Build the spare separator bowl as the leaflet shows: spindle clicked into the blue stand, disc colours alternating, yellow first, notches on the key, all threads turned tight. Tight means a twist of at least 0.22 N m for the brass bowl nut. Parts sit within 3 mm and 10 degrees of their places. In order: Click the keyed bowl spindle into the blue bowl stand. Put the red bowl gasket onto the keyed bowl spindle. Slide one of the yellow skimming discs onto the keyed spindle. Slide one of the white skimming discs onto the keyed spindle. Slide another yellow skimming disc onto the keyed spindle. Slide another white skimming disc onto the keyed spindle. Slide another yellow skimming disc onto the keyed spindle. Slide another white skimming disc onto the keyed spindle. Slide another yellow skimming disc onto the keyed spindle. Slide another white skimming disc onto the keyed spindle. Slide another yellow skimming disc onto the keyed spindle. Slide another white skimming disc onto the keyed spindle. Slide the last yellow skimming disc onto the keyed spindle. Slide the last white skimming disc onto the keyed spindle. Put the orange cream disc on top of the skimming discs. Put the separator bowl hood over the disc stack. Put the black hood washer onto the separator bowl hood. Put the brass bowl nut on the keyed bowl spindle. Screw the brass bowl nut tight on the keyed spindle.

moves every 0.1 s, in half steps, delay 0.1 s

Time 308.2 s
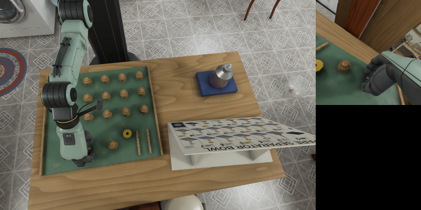C569 R442669268500600500504500400028t520533649i531579650m508579650r487549580e431620383

Rt500508498i499497499m500496498r500500496
Rt501510498i499494499m499494498
Rr500500496
Rr500500497
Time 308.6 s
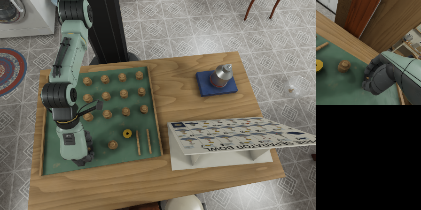C569 R442669268500600500504500400023t520536648i530577649m508578649r487549577e431620383

Rt500504499i500499499m500497499r500500497
Ri500499500r500501497
Rr500501497
R500498500r500501497
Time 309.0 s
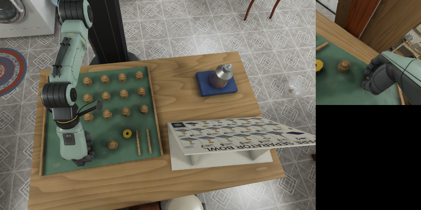C569 R442669268500600500504500400022t520536648i530576649m508577649r487549573e431620383

R500496500
R500488500t500505499i500498499r500501498
R502470500
R504454503
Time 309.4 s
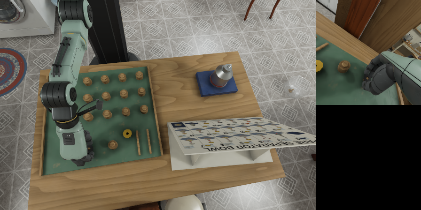C569 R442668268500600500504500400022t520536648i530576650m508577649r487550570e431620383

R517454511
R533464520
R554474531t500507499i500497500m500496500r500501499
R571478540t500508498m500495499
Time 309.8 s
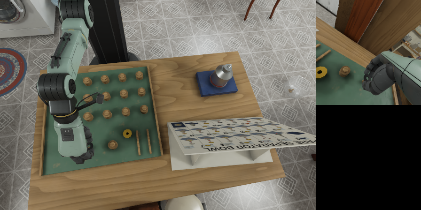C569 R446659270500600500504500400022t520536648i530576649m508577649r487551569e432620384

R581480548
R587478548t500509498i499496499m500494498
R589478551
R589476551
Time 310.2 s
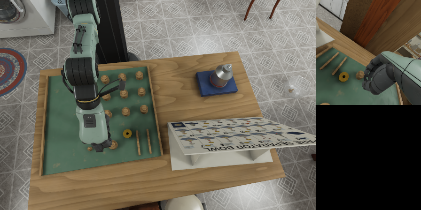C569 R463654280500600500504500400021t520536648i531576650m508577650r486552568e438622390

R591476553
R591476551
R589476551
R589476551
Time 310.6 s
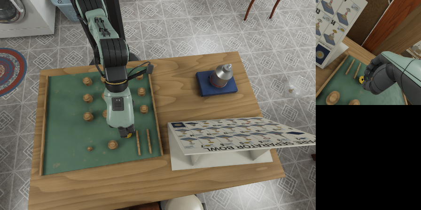C569 R483648291500600500504500400021t520536648i530576650m508577650r486552568e444623394

R589476551
R589476551
R589476551
R589476551
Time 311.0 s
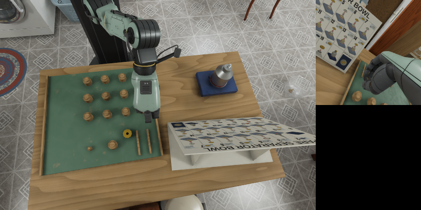C569 R503643302500600500504500400021t520536648i530576650m508577650r486552568e451622395

R589478551
R589476551500498500500
R589476551
R589476551
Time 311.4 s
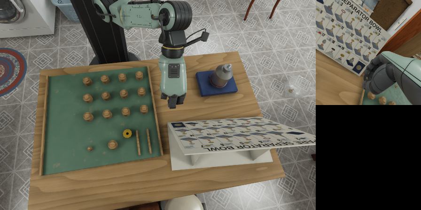C569 R523638313499600499504500400021t520536648i530576650m508577650r486552568e461619396

R589476553
R589474553
R589474551
R589476551
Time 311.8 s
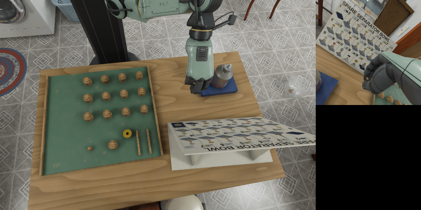C569 R540633323499600499505499400021t520536648i530576650m508577650r486552568e473614397

R591480551502498498500
R589482551
R583488550
R576494545
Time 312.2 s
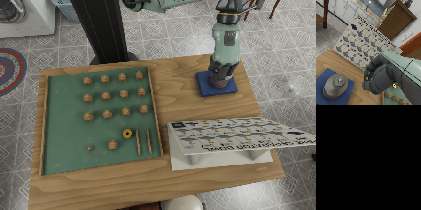C569 R563628336500600500505500400021t520536648i530576650m508577650r486552568e487607399

R561498536
R543502525
R522514514
R509522506t500507498r500500499
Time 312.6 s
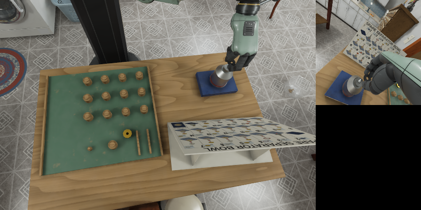C569 R577628344499600500505500400021t520536648i530576650m508577650r486552568e495600402

R502518502t500506499i500497500m500495499
hold
Ri500498499r500500501
Rm500496498
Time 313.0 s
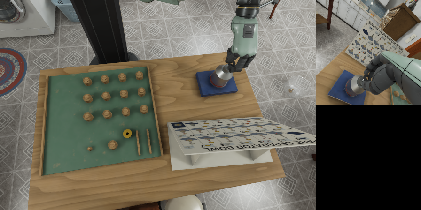C569 R578631345500600501505501400021t520535649i531575650m508577650r486552567e495601403

hold
hold
hold
R500506498
